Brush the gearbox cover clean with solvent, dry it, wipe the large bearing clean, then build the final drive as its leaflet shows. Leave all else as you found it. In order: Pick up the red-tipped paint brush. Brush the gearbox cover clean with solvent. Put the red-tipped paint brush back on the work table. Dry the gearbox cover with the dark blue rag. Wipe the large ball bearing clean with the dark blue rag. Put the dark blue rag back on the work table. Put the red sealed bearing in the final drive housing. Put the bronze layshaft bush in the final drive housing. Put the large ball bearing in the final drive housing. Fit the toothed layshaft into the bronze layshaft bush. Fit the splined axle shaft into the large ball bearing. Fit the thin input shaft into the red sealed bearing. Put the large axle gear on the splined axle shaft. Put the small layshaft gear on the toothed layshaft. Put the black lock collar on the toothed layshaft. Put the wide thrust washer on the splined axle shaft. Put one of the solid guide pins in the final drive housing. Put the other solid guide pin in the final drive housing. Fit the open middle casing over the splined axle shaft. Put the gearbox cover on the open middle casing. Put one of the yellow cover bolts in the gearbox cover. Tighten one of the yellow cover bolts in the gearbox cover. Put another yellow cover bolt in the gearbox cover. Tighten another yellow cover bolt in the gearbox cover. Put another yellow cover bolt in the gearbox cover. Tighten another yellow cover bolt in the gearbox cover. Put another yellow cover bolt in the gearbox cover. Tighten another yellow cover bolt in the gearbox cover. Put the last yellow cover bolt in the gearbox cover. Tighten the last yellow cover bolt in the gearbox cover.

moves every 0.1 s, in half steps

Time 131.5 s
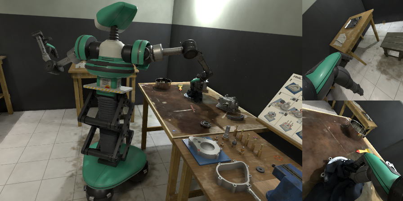C523 R596630626500600500438500579001t516536625i522552626m504552626r487547621l472549609e562536564 L287586672501600500473500404096t515512623i521394624m504394625r487393622l472396602e321588603

hold
hold
hold
hold
hold
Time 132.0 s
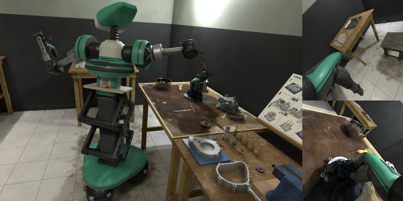C523 R596630626500600500438500579001t516536625i522552626m504552626r487547621l472549609e562536564 L287586672501600500473500404096t515512623i521394624m504394625r487393622l472396602e321588603

hold
hold
hold
hold
hold
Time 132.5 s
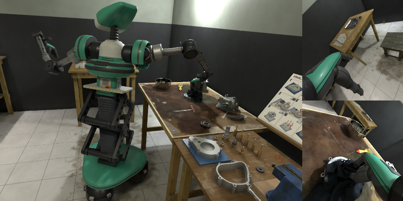C523 R596630626500600500438500579001t516536625i522552626m504552626r487547621l472549609e562536564 L287586672501600500473500404096t515512623i521394624m504394625r487393622l472396602e321588603

hold
hold
hold
hold
hold
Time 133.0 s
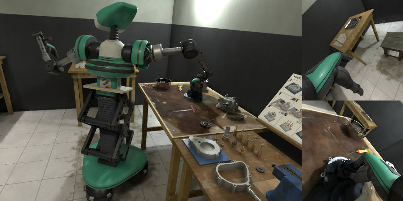C523 R596630626500600500438500579001t516536625i522552626m504552626r487547621l472549609e562536564 L287586672501600500473500404096t515512623i521394624m504394625r487393622l472396602e321588603

hold
hold
hold
hold
hold
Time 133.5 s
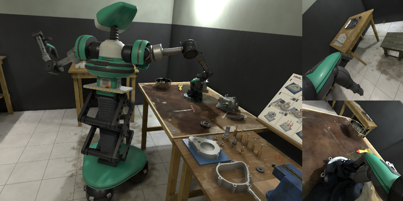C523 R596630626500600500438500579001t516536625i522552626m504552626r487547621l472549609e562536564 L287586672501600500473500404096t515512623i521394624m504394625r487393622l472396602e321588603

hold
hold
hold
hold
hold
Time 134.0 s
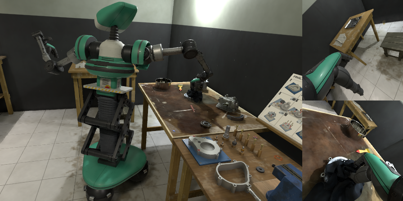C523 R596630626500600500438500579001t516536625i522552626m504552626r487547621l472549609e562536564 L287586672501600500473500404096t515512623i521394624m504394625r487393622l472396602e321588603

hold
hold
hold
hold
hold
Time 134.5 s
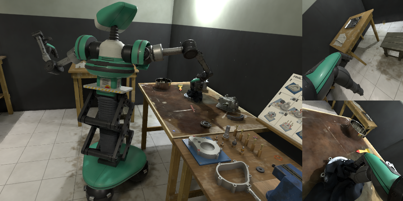C523 R596630626500600500438500579001t516536625i522552626m504552626r487547621l472549609e562536564 L287586672501600500473500404096t515512623i521394624m504394625r487393622l472396602e321588603

hold
hold
hold
hold
hold
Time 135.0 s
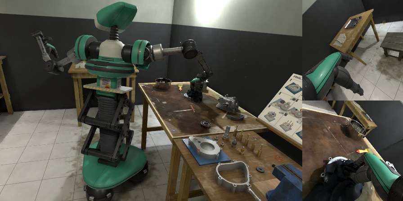C523 R596630626500600500438500579001t516536625i522552626m504552626r487547621l472549609e562536564 L287586672501600500473500404096t515512623i521394624m504394625r487393622l472396602e321588603

hold
hold
hold
hold
hold
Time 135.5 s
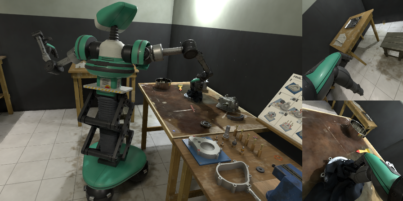C523 R596630626500600500438500579001t516536625i522552626m504552626r487547621l472549609e562536564 L287586672501600500473500404096t515512623i521394624m504394625r487393622l472396602e321588603

hold
hold
hold
hold
hold
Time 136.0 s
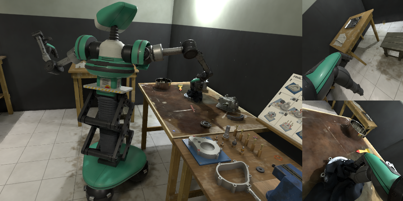C523 R596630626500600500438500579001t516536625i522552626m504552626r487547621l472549609e562536564 L287586672501600500473500404096t515512623i521394624m504394625r487393622l472396602e321588603

hold
hold
hold
hold
hold
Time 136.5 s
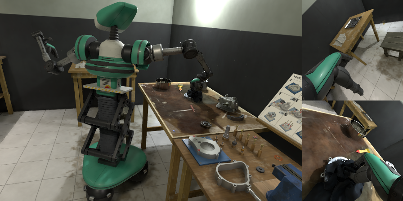C523 R596630626500600500438500579001t516536625i522552626m504552626r487547621l472549609e562536564 L287586672501600500473500404096t515512623i521394624m504394625r487393622l472396602e321588603

hold
R500500500
R500504500
R500508500
R500510500
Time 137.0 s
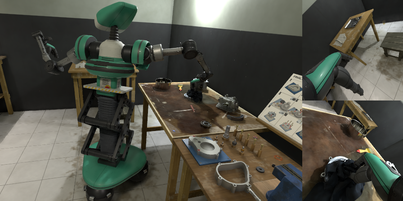C523 R596632626500600500438500579001t516536625i522552626m504552626r487547621l472549609e562537564 L287586672501600500473500404096t515512623i521394624m504394625r487393622l472396602e321588603

R500510500
R500510500
R500510500
R500510500
R500498500
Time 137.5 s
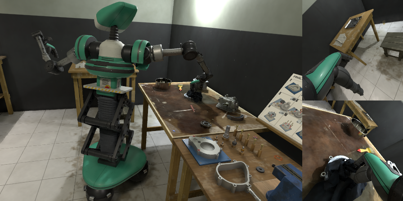C523 R596633626500600500438500579001t516536625i522552626m504552626r487547621l472549609e563538564 L287586672501600500473500404096t515512623i521394624m504394625r487393622l472396602e321588603

hold
hold
hold
hold
hold
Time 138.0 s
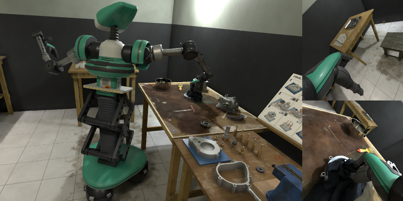C523 R596633626500600500438500579001t516536625i522552626m504552626r487547621l472549609e563538564 L287586672501600500473500404096t515512623i521394624m504394625r487393622l472396602e321588603

hold
hold
hold
R496500501
R481500509
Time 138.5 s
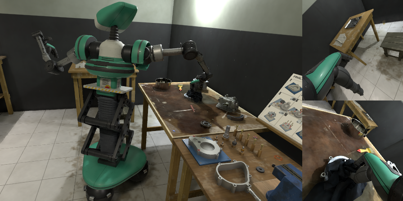C523 R596633626500600500438500579001t516536625i522552626m504552626r487547621l472549609e563538564 L287586672501600500473500404096t515512623i521394624m504394625r487393622l472396602e321588603

R464500517
R451500512
R449500498
R454500479
R462500464
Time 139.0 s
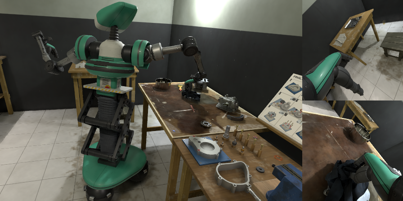C523 R584633625500600500438500579001t516536625i522552626m504552626r487547621l472549609e561531562 L287586672501600500473500404096t515512623i521394624m504394625r487393622l472396602e321588603

R477500454
R494502449
R515504451
R530504459
R544504471
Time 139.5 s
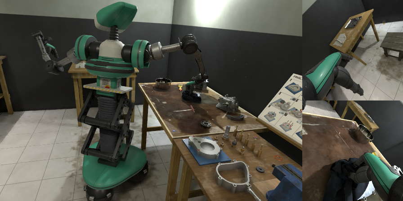C523 R586633614500600500438500579001t516536625i522552626m504552626r487547621l472549609e559528557 L287586672501600500473500404096t515512623i521394624m504394625r487393622l472396602e321588603

R552504486
R552504507
R547504525
R536502540
R525502548
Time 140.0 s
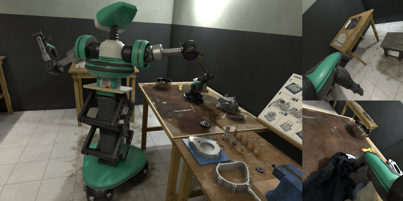C523 R597633619500600500438500578001t516536625i522552626m504552626r487547621l472549609e562537558 L287586672501600500473500404096t515512623i521394624m504394625r487393622l472396602e321588603

R512502552
R506502551
R519502545
R531502537
R516502518
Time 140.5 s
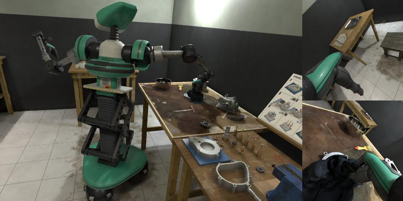C523 R601634630500600499438500578001t516536625i522552626m504552626r487547621l472549609e563544568 L287586672501600500473500404096t515512623i521394624m504394625r487393622l472396602e321588603

R493500498
R470500482
R456500481
R448500496
R446502509
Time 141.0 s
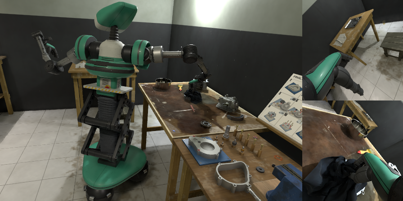C523 R592634628500600500438500579001t516536625i522552626m504552626r487547621l472549609e563543559 L287586672501600500473500404096t515512623i521394624m504394625r487393622l472396602e321588603

R448502502
R450500486
R459500467
R472502455
R491502449
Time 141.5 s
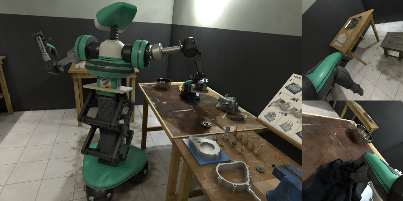C523 R582634621500600500438500579001t516536625i522552626m504552626r487547621l472549609e560532556 L287586672501600500473500404096t515512623i521394624m504394625r487393622l472396602e321588603

R508502447
R528502453
R543504467
R550504484
R554504500
